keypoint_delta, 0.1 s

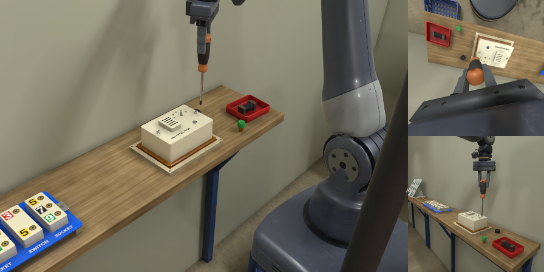R 17 450 1042, -1 100 0, -23 0 -97, 31. Base. Camera 720, 2 57 82, 100 -4 0

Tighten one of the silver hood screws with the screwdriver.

R497495496479499492522499510 B500500500
